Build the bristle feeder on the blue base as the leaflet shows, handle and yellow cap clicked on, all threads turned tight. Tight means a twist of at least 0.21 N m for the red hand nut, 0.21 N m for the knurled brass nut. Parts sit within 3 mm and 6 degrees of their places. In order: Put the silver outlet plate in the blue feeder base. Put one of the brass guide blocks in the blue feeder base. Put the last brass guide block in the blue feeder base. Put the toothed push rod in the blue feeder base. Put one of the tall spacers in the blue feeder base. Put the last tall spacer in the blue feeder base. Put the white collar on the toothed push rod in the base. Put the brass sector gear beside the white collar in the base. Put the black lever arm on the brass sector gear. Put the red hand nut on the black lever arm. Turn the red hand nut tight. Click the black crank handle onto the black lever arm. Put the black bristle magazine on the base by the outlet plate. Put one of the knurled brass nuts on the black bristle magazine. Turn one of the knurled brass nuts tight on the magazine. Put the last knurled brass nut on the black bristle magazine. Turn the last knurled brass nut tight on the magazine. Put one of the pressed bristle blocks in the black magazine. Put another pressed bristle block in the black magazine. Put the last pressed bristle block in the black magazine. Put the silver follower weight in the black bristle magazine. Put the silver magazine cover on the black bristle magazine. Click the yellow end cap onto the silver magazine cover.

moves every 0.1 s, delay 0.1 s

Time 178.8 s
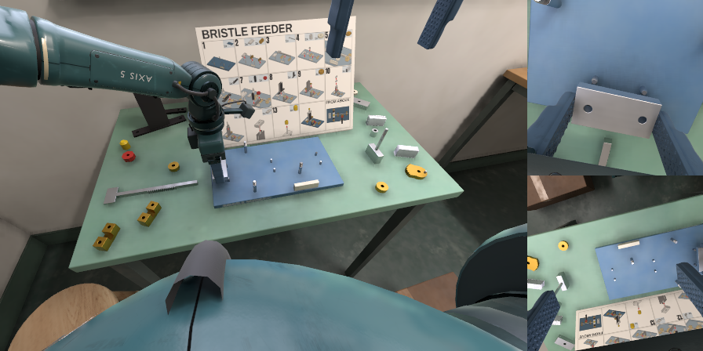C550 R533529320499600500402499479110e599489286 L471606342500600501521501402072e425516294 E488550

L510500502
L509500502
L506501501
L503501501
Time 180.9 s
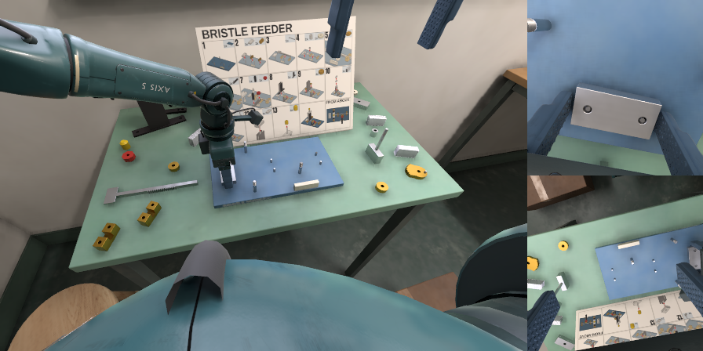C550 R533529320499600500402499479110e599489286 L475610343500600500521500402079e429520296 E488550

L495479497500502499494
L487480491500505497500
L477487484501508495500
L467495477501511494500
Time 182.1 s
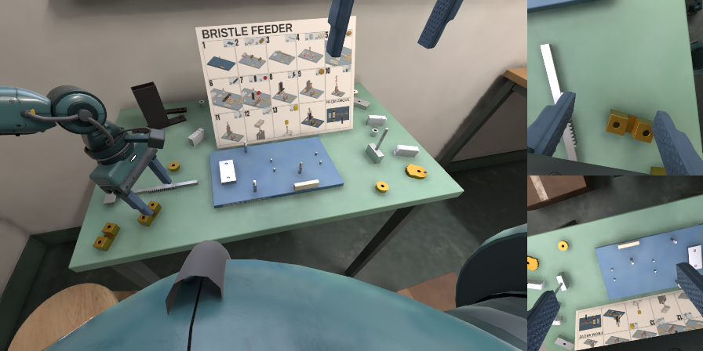C550 R533529320499600500402499479110e599489286 L440603318523597495478500402073e385519270 E488550

L488505491499505498500
L495503496
hold
hold
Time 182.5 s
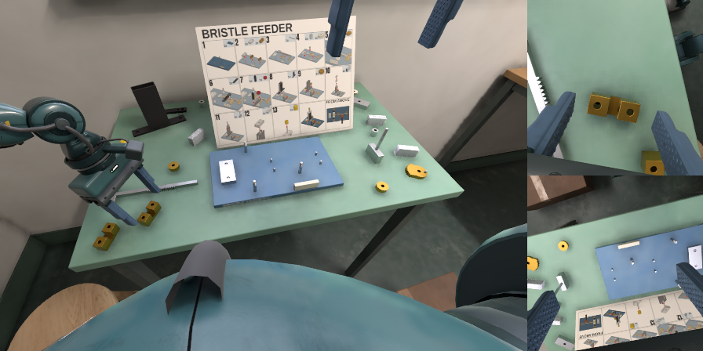C550 R533528320499600500402499479110e599489286 L435605314525597493472500404073e379522264 E488550

L499507500
L499513500
L500516500
L500514501
L500510500e498509500
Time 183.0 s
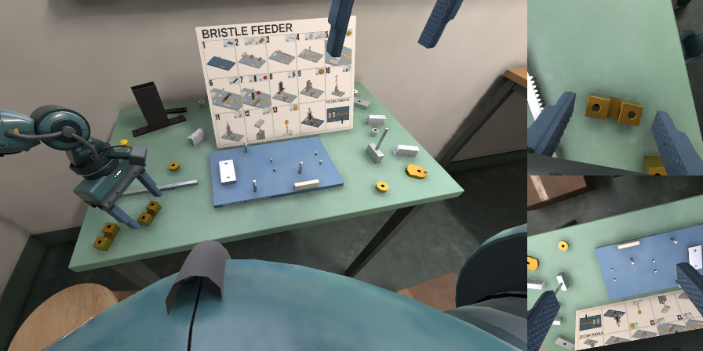C550 R533528320499600500402499479110e599489286 L435609314525597493472500404073e380524265 E488550

L500506500e498510500
Le498507499
hold
hold
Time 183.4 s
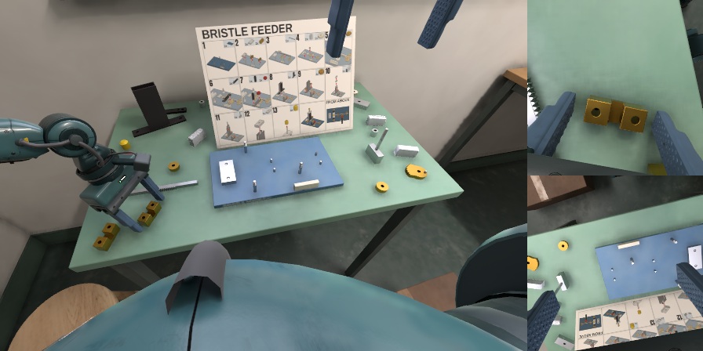C550 R533529320499600500402499479110e599489286 L435612314525597493472500404073e379528266 E488550

L500500500500500500460
L500500500500500500460
L500500500500500500460
L500500500500500500460
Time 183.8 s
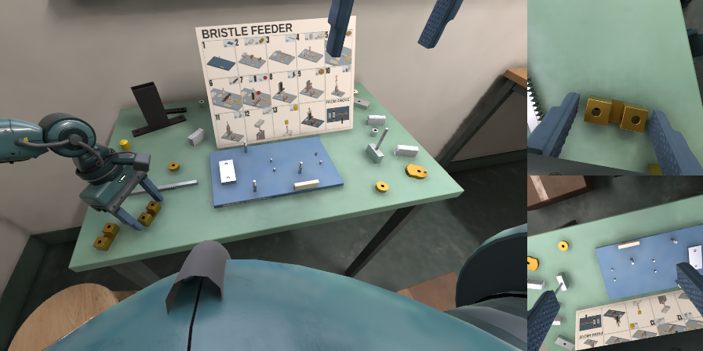C550 R533529320499600500402499479110e599489286 L435612314524597493472500404061e379528266 E488550

L500500500501500500460
L500500500501500500490
L500498500500500500490
L500490500500499500490
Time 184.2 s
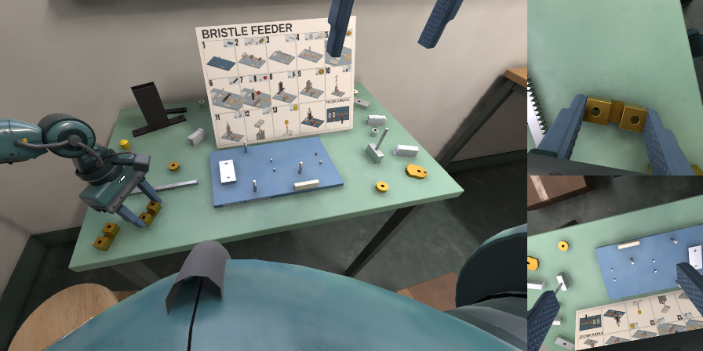C550 R533529320499600500402499479110e599489286 L435612314524597494472501404052e379528265 E488550

L503481502500499500500
L512477507500498500500
L524480512500495500500
L536486518500492500500
